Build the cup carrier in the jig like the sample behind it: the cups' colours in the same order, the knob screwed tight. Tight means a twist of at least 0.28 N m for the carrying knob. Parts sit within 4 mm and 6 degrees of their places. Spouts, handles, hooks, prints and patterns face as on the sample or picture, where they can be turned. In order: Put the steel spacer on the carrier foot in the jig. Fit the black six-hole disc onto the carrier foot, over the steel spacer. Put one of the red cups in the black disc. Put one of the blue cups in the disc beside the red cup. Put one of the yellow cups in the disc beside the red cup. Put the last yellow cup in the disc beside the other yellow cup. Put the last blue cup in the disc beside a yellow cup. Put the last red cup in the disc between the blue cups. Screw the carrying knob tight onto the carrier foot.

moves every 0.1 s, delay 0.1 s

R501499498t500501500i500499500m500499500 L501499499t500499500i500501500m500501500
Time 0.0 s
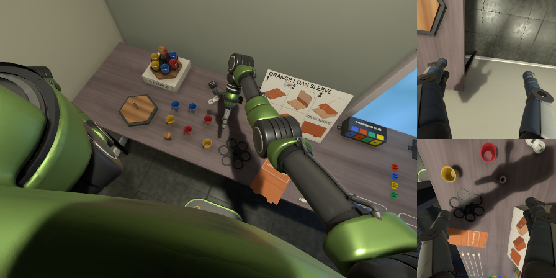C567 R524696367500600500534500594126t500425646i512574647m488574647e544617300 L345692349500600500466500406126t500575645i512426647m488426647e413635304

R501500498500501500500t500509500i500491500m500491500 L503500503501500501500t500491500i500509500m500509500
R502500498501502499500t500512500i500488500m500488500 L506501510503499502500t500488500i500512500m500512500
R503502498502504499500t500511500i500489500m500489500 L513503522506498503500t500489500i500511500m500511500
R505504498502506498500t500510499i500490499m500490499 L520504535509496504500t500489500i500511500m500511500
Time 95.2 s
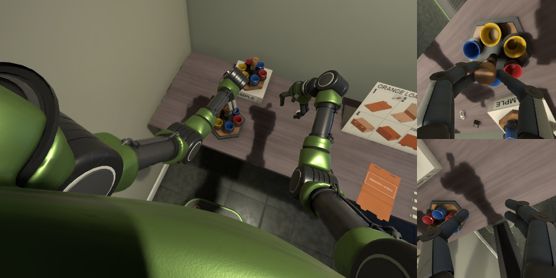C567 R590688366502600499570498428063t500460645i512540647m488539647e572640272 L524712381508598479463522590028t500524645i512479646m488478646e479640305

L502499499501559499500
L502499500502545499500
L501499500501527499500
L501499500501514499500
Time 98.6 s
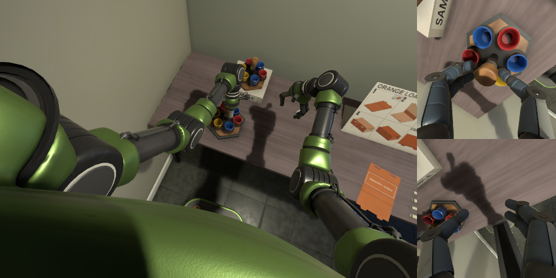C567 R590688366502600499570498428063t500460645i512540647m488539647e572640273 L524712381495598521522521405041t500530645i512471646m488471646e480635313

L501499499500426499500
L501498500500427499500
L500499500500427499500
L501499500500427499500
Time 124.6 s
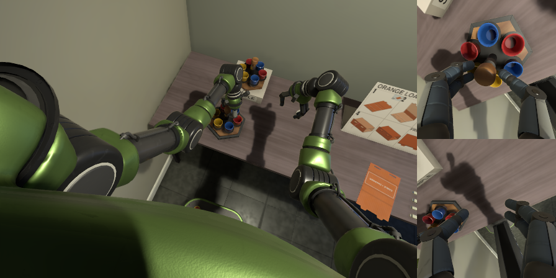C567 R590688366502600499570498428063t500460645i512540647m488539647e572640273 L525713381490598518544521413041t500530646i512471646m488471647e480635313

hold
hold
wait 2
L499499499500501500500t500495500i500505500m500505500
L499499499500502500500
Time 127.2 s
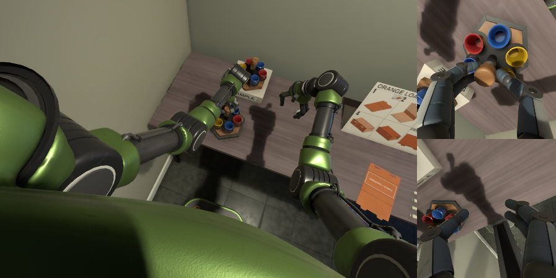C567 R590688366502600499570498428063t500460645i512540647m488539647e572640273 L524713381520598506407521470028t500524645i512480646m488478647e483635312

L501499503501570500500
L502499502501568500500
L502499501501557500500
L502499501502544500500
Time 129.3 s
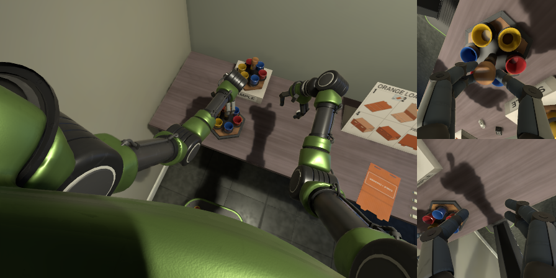C567 R590688366502600499570498428063t500460645i512540647m488539647e572640272 L524713382503598480485521597026t500522644i512478646m488480646e478641304

hold
hold
L499499499500501499500
L499499499500503499500
L500499498500512499500
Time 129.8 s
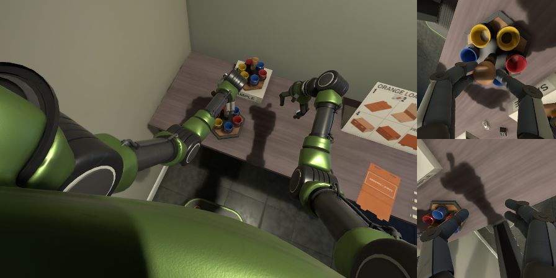C567 R590688366502600499570498428063t500460645i512540647m488539647e572640273 L524713382502598480488520597025t500521644i512478646m488480646e478641304

L500499498500520500500t500472487i500526489
L500499499500520500500
hold
hold
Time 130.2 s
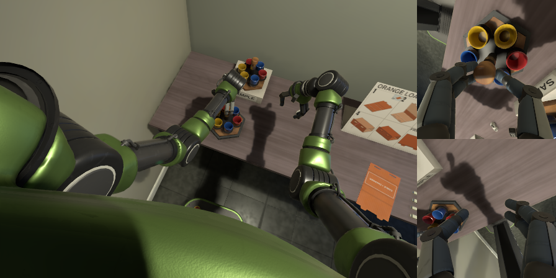C567 R590688366502600499570498428063t500460645i512540647m488539647e572640273 L525713382499598480502520598025t500521644i512477646m488480646e478641304

hold
hold
Lt500473488i500528488m500520492
L498499499499503500500
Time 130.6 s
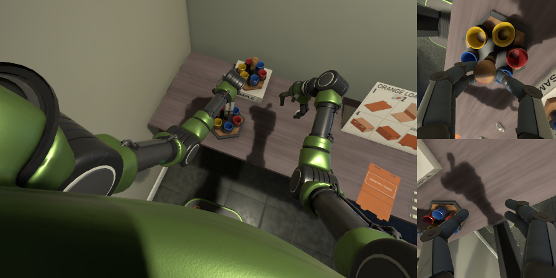C567 R590688366502600499570498428063t500460645i512540647m488539647e572640273 L525713382498598480507520598025t500521644i512477646m488481646e477641304

L498499499499511500500
L499499499499520500500
L498499499500519500500
hold
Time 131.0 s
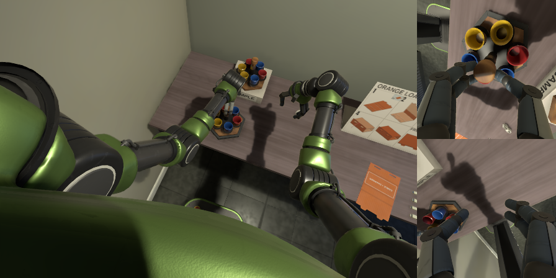C567 R590688366501600499570498428063t500460645i512540647m488539647e572640273 L525713382496598480519520596024t500521644i512476647m488483646e477641304

Li500529487m500516493
hold
hold
hold
Lt500480492i500523491m500512495
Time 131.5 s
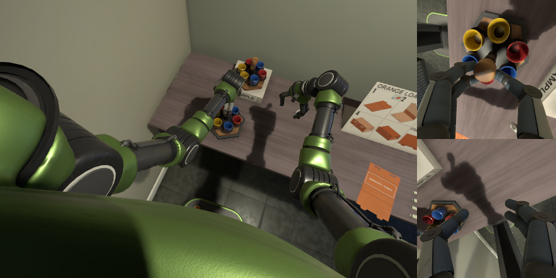C567 R590688366501600499570498428063t500460645i512540647m488539647e572640273 L525713382495598481526520595024t500521644i512476647m488484645e476641303

Lt500493498i500508498m500504499
Lt500501500i500499500m500499500
Lt500502500i500498500m500498500
Lt500503500i500498500m500497500
Lt500503500i500496500m500497500
Lt500506501m500492500
Lt500507501i500498500m500491500
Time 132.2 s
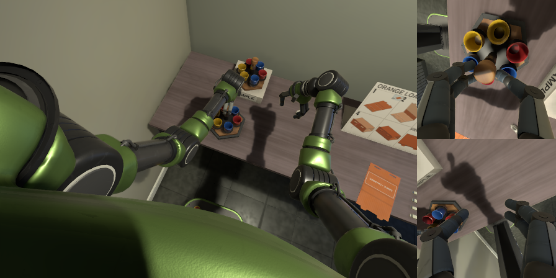C567 R590688366502600499570498428063t500460645i512540647m488539647e572640273 L525713382494598481526520594032t500525644i512473647m488479646e477641304

Lt500505501m500491500
Lt500501501m500497501
hold
Lm500501500
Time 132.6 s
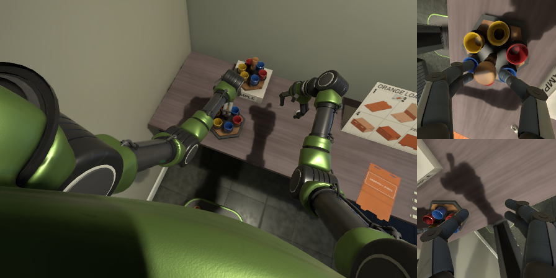C567 R590688366502600499570498428063t500460645i512540647m488539647e572640273 L524713382494598480526520594043t500530645i512471647m488470647e477641304

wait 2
L500499499500498500500
L500499499500495500500
L499499499500487500500
L498499499500478500500
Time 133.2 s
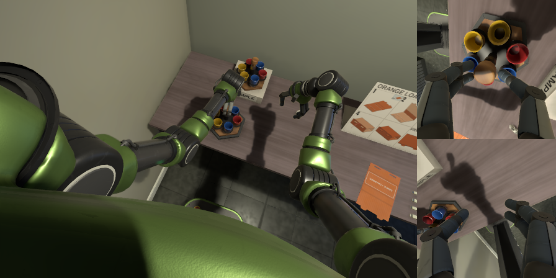C567 R590688366502600499570498428063t500460645i512540647m488539647e572640273 L525713382495598480523520595042t500530646i512471647m488471646e477641304

L498499499500464500500
L498499499500455500500
L498499499500455500500
L498499499501462500500
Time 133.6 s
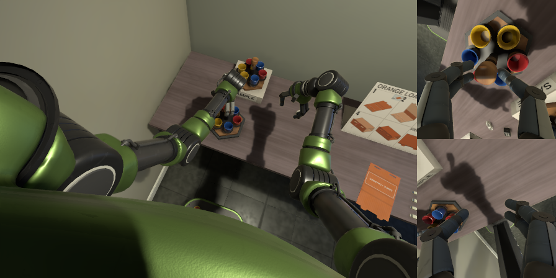C567 R590688366502600499570498428063t500460645i512540647m488539647e572640273 L524713382503598479486521597042t500530646i512471647m488471646e478641304

L499499499501475500500
hold
L499499499
hold
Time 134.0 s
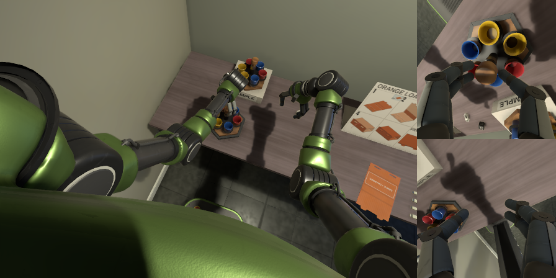C567 R590688366502600499570498428063t500460645i512540647m488539647e572640273 L524713382508598482460520589042t500530646i512471647m488471646e479640305

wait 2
L500499499500501500500t500495500i500506500m500505500
L500499499500502500500
L500499499500503500500t500495500i500506500
L499499499500503500500t500499500i500506500m500505500
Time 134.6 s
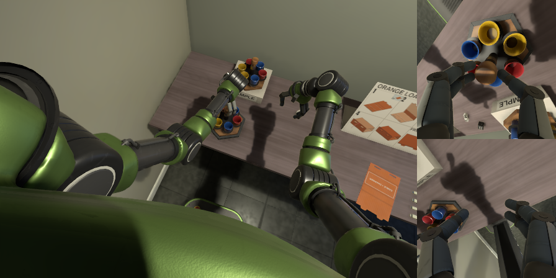C567 R590688366502600499570498428063t500460645i512540647m488539647e572640273 L524713382508598481460520589037t500527646i512473647m488473646e479640305

L499499499500503500500i500506500m500505500
L499499499500503500500i500501499
L500499499500504500500i500500499m500505500
L500500499500506500500m500505500
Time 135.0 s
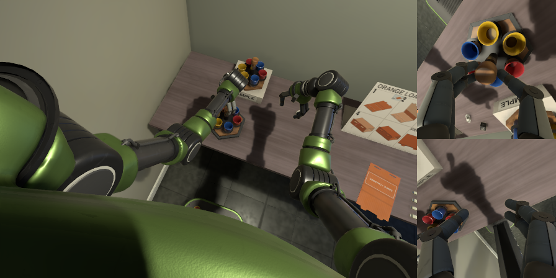C567 R590688366502600499570498428063t500460645i512540647m488539647e572640273 L524713382508598481463520591031t500527646i512478647m488479646e479640305

L500500499500513500500t500493498i500506499m500503499
L500499499500521500500t500482494i500515496m500511496
L500499499500526500500t500476490i500520493m500515493
L500499499500527500500m500515494
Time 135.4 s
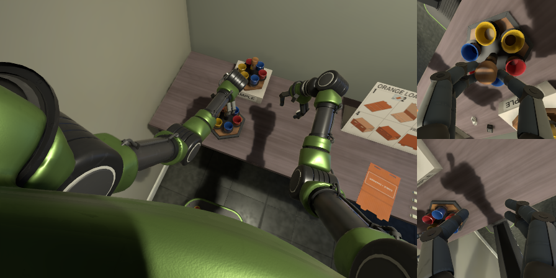C567 R590688366502600499570498428063t500460645i512540647m488539647e572640273 L524713382505598480474521594028t500525645i512478647m488481646e478640305

L499499499500520500500t500476490i500522492m500517493
Lt500474489i500525490m500519492
L497499499500506500500t500472487i500528488m500520491
L497499499t500473488
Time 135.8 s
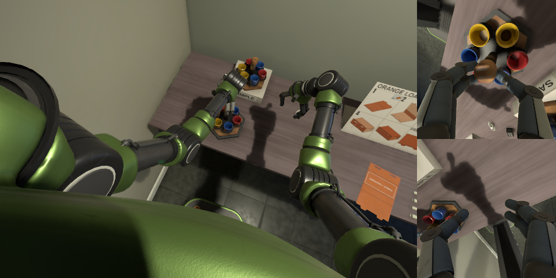C567 R590688366501600499570498428063t500460645i512540647m488539647e572640273 L525713382500598480497520598025t500522644i512478647m488483646e477641304

hold
Lm500519492
Lt500479492i500522492m500514494
L497498499500500500500t500493498i500508498m500505498
L497498499500499500500t500501500i500499500m500499500
L497497499t500502500i500498500m500498500
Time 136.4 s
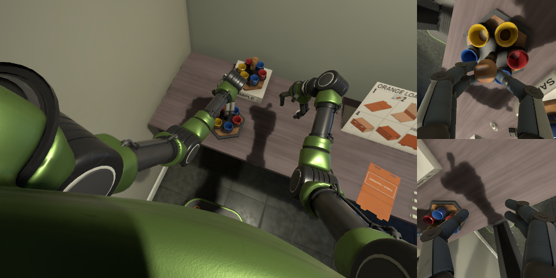C567 R590688366501600499570498428063t500460645i512540647m488539647e572640273 L525713382500598480499520598025t500522644i512477647m488483646e477641304

L497495499499499500500t500503500i500497500m500497500
L497488499t500503500i500496500m500497500
L497480499t500513501i500488500m500483500
L493468495t500519501i500485499m500475499
